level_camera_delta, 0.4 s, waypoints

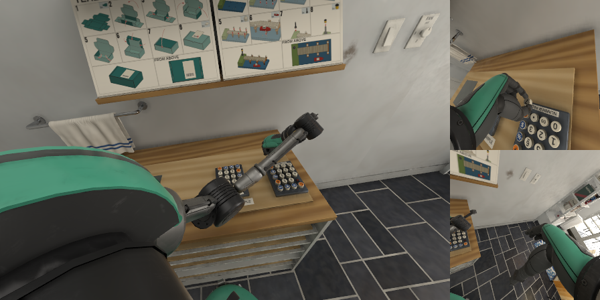R 336 2 169, 0 100 0, 68 0 74, 96, tips 15 -12 123, 21 106 124, 4 106 125, -13 107 122, -28 104 102. L 156 458 472, 1 100 2, 73 0 -68, 6, tips 15 -33 124, 16 -62 125, 7 -45 63, -10 -42 56, -22 -42 51. Base. Head 43 34. Camera 1282, -7 65 76, 99 10 0

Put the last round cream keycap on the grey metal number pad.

R500500499500500500500 L567508411500493501494t502490497i502510497m500500500r500500500l501500500 B500500500
